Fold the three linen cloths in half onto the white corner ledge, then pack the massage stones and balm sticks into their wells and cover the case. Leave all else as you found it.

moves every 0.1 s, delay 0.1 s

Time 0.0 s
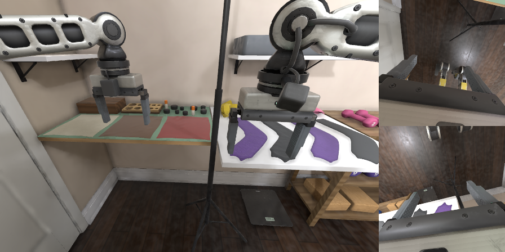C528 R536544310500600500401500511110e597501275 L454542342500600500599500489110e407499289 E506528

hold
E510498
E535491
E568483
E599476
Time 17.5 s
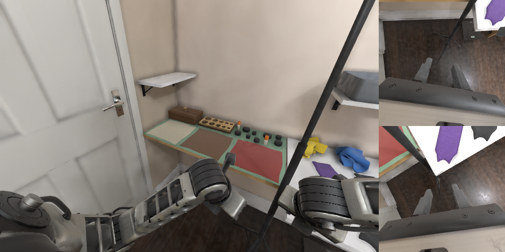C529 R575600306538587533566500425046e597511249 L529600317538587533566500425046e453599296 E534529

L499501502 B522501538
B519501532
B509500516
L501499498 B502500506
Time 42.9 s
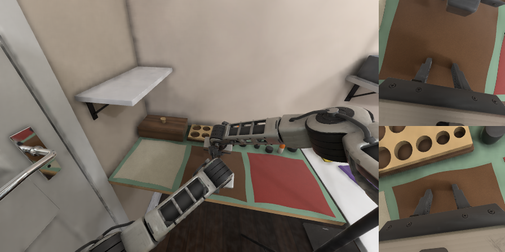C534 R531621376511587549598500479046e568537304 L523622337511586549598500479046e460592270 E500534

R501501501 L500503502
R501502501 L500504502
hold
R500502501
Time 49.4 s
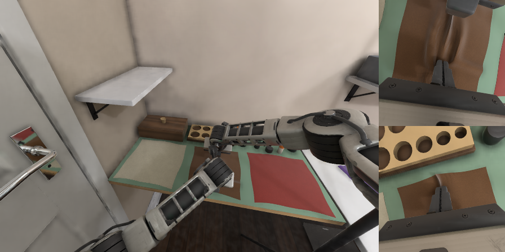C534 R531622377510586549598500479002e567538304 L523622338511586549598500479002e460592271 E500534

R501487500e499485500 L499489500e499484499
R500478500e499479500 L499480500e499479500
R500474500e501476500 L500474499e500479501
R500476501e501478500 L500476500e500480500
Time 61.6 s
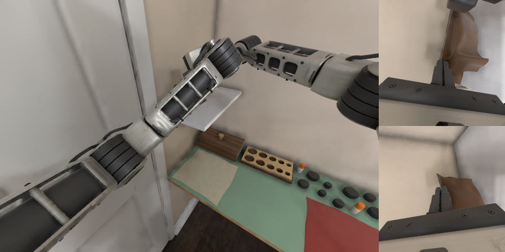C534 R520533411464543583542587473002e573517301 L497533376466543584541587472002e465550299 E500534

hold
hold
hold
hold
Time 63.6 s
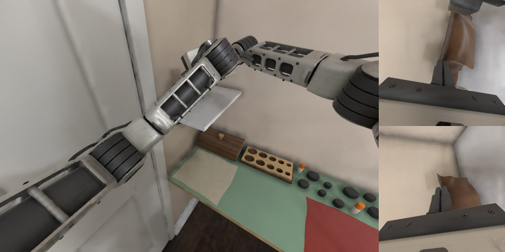C534 R518534411466543584541587472002e570517302 L495534379465544583542586472002e465549299 E500534

hold
hold
hold
hold
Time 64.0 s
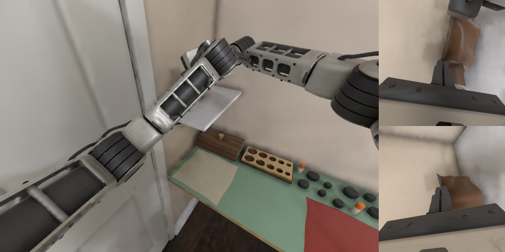C534 R517534411467543584541587472002e570517302 L495534379465544583542586472002e464549300 E500534

hold
R500500500
hold
hold
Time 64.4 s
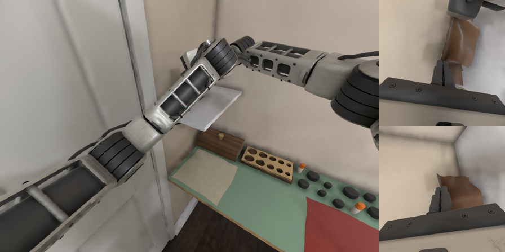C534 R517534411467543584541587472002e570517302 L495534379465544583542586472002e464549300 E500534

hold
hold
hold
hold
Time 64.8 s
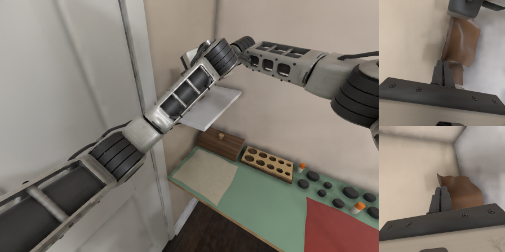C534 R517534411467543584541587472002e570517302 L495534379465544583542586472002e464549299 E500534

hold
hold
R499502501500499500500 L498501500500501501500
R498505502 L497504500501502501500
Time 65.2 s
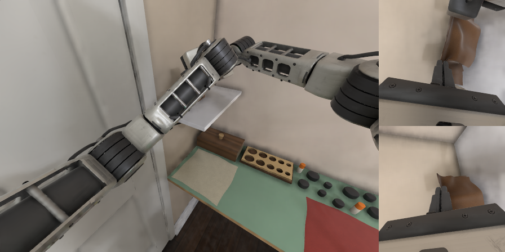C534 R517534411467543584541587472002e570517302 L495534379465544583542586472002e464549300 E500534

R497509503 L497508500
R499510502 L498510499
R504509498 L503509497
R508507495 L507507495
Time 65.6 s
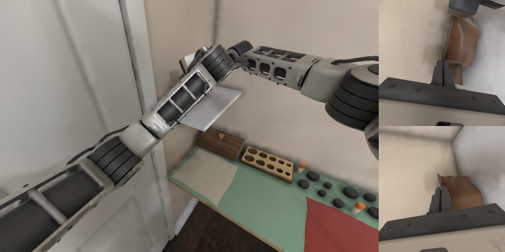C534 R517538412466543584541587472002e570519302 L494538379466543584541587472002e463553299 E500534

R511506494 L510506493
R510506493 L510506493
R509507493499499500500 L509507493
R509507494 L509507494
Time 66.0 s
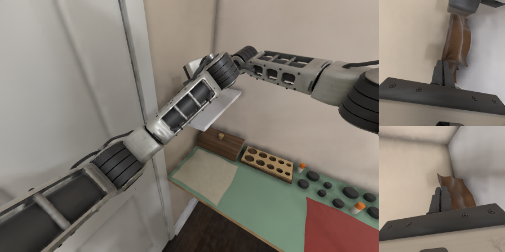C534 R521541409466543584541587472002e577520301 L498540376466543584541587472002e465555298 E500534

R509508495 L509508494
R508509495 L508509494
R508509494 L508509495
R508509494 L508509495
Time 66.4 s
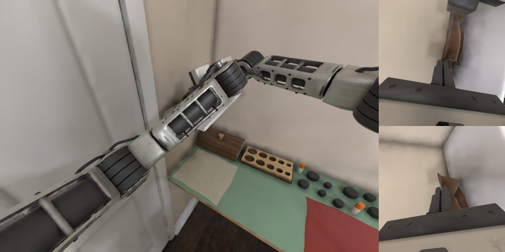C534 R525544407466544583541586472002e582521299 L502544374466543584541587472002e467557296 E500534

R508509495 L508509495
R508509495 L508509494
R508509495 L508509494
R508509495 L508509495
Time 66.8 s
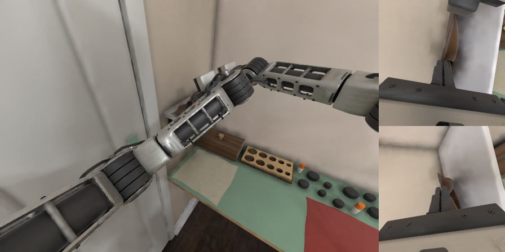C534 R528548404466544583541586472002e586522297 L506548371466543584541587472002e469559295 E500534

R508509495 L507509495
R508509495 L507509495
R508509495e508501496 L508509495
R508509495e508502496 L508509494
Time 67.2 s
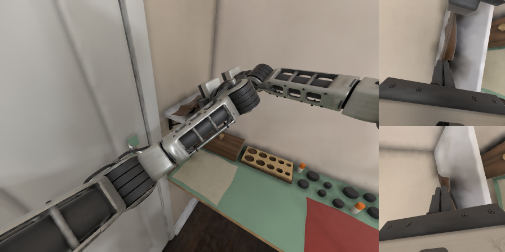C534 R532552402466544583541586471002e590524296 L509552369466543584541587472002e470560293 E500534

R508509495e508503496 L508509494
R508510495e508505496 L507509495
R508509495e507504497 L507510495
R507509495e508504495 L508509495
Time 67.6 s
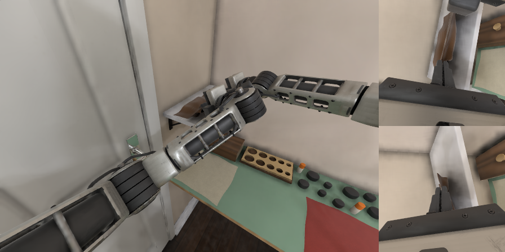C534 R535556400466544583541586472002e594525294 L512556367466543584541587472002e472562292 E500534

R508510495e508505495 L508509495
R507509495e507506496 L507509495
R506507496e506504496 L505508496
R504505498e504503497 L504505497
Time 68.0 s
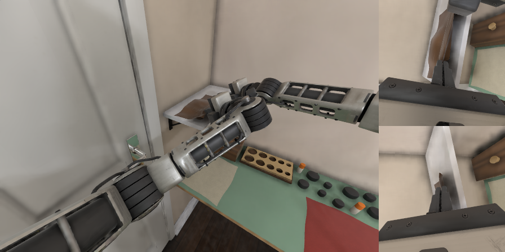C534 R538560398466544583541586472002e597527292 L516560365466543584541587472002e474564290 E500534

R502503499e501501500 L502503498
Re501500499
hold
hold
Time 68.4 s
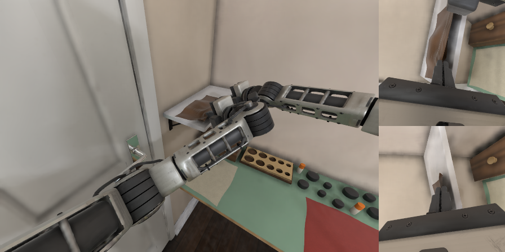C534 R539562397465544583542586472002e597528292 L516562364466543584541587472002e474564290 E500534

L500499500
hold
Le497496504
Le492489510
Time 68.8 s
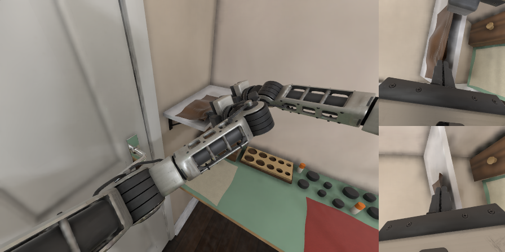C534 R539561397466544583542586472002e597528292 L517561364466543584541587472002e474563290 E500534

Le489484513
L500500500e489482513
L500500500e490481512
R501500501 L500500501e493484509
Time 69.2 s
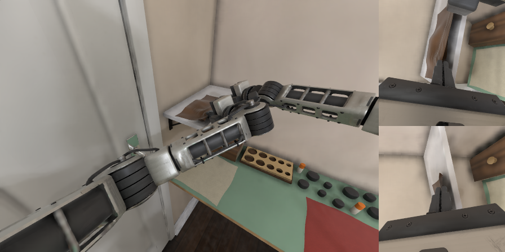C534 R539561397466544583542586472002e597528291 L517561364466543584541587472002e469556296 E500534

R502500502501500500500 L501500502499499500500e499489504
R503500504 L504500503
R505500506 L506500505499498500500
R505500508 L506500507498497501500
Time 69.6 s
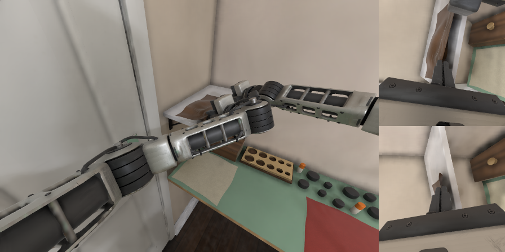C534 R540561398466543583541587472002e597528292 L518561365465543583541587472002e471552296 E500534

R506500509 L506500508498497501500
R506500508 L510501506e514483498
R505500507 L512502505499500501500e510465503
R505499508 L503499506499497501500e505456503
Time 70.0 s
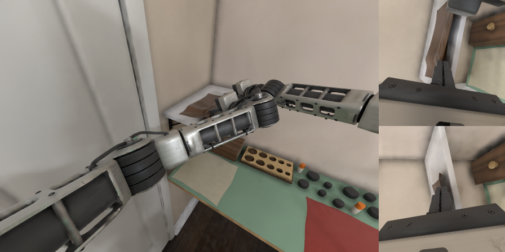C534 R543562402466543583541587472002e595527293 L521562368462545581541587471002e477543296 E500534

R506499508 L495498505e503471503
R505499507e496497503 Le499491502
L498501500
R503499503
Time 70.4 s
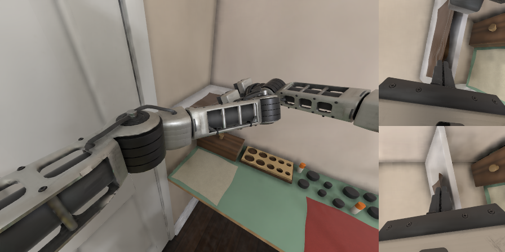C534 R544561404465543583542587472002e593526294 L521561370460545580541587472002e477535296 E500534

hold
hold
R503499502501501500513 L499499498499499500513
R503497502 L499497498
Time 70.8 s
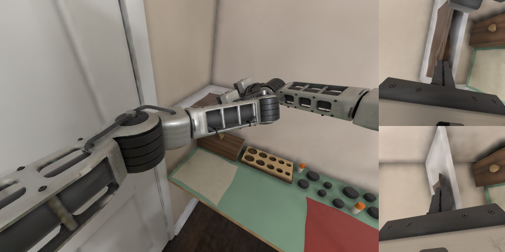C534 R544561405465543583541587473015e593526294 L521561370459545579541587472013e477535297 E500534

hold
R500499499 L501499499
R501498497 L502499497
R503496494 L503497494e500494500
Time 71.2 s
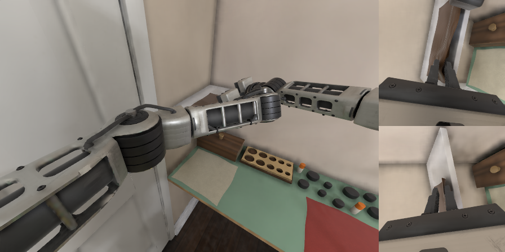C534 R545560404466543584541587473015e594526294 L521560369459546579542586472015e478535296 E500534

R504494490 L504493491e499492500
R504492487 L505492488e499494500
R504491486 L505492487e500494500
R503492486 L505491487
